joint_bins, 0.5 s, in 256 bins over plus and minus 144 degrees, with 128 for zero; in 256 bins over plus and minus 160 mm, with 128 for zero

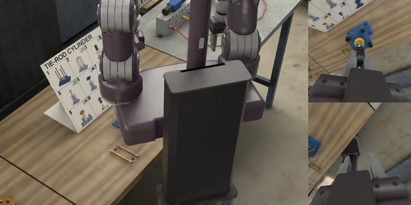R joints 13 21 9 134 1 17 -14, 328 -248 278, -1 1 -100, 1 -100 -1, 48. L joints -19 2 37 120 0 21 18, 309 103 281, 0 0 -100, -2 -100 0, 18. Torso joints 881. Base. Camera -1011 384 1321, 71 -20 -67, -27 -96 0

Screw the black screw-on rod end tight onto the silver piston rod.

128 128 128 128 128 128 128 130 129 130 130 127 128 125 128 0 128 128 128 128
